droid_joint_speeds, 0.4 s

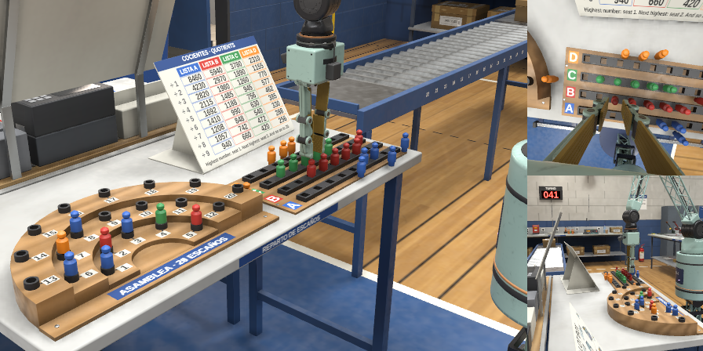R joints -16 31 131 1 17 15, 569 153 937, 0 1 -100, 0 -100 -1, 34. Torso joints 150. Base. Camera -308 1374 1487, 59 -71 -39, -76 -64 0

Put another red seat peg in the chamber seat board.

[0.00, 0.15, 0.03, 0.00, -0.17, 0.00, 0.81, 0.000, 0.000, 0.000, 0.000]
